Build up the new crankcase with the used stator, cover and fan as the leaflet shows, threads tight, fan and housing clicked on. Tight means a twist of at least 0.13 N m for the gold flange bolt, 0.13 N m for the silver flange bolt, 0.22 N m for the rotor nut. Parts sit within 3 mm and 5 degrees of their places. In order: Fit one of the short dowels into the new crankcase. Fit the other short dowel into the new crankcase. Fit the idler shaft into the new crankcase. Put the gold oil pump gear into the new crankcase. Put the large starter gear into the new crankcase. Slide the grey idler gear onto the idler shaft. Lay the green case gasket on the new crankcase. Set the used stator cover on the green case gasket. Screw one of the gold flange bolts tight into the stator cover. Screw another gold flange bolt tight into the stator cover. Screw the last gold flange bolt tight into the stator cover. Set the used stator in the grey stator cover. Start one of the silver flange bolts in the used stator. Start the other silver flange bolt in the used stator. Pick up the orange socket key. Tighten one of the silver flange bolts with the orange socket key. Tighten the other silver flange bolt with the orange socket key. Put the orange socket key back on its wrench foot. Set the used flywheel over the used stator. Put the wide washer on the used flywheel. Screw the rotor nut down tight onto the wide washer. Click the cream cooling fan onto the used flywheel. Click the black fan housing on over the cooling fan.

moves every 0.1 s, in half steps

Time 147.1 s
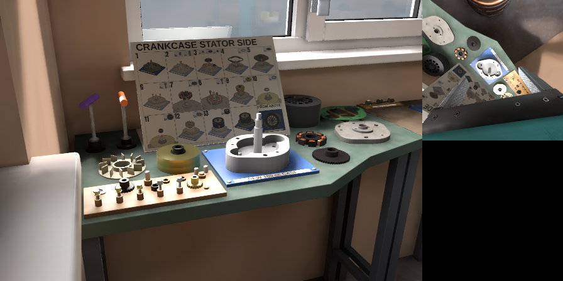C521 R554510450500600500485500401110

R502498500
B505501500
B517504500
B533508500
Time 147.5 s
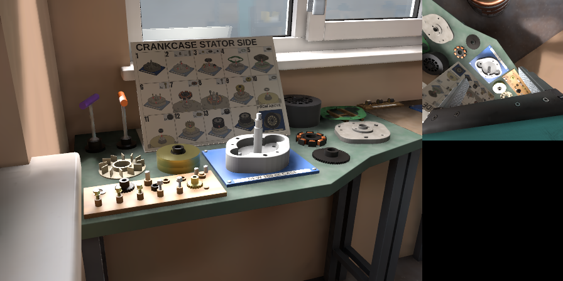C521 R550509450500600500485500401110

B545512499
B551513499
B550512499
B542510500
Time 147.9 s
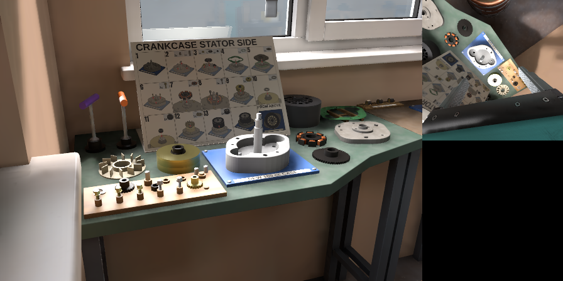C521 R527510448500600500485500401110

B529507500
B512503500
hold
R506496499
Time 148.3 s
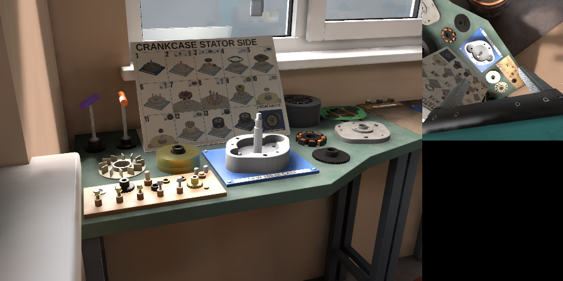C521 R523509447500600500485500401110

hold
hold
hold
hold
hold
